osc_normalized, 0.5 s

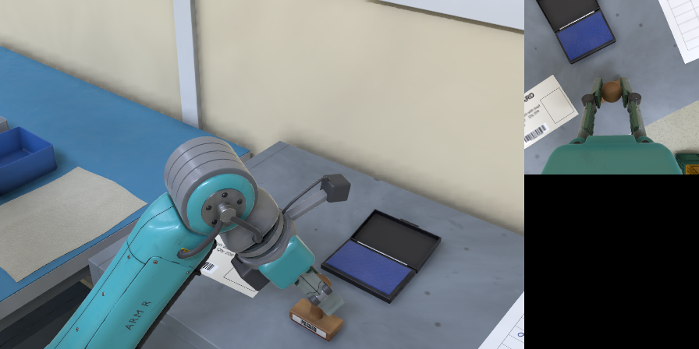R 839 -301 956, 52 -24 -82, -42 -91 0, 29. Camera 392 -575 1455, 65 53 -54, 63 -77 0

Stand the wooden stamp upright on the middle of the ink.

[0.009, 0.002, 0.089, 0.000, 0.000, 0.000, 0.50]
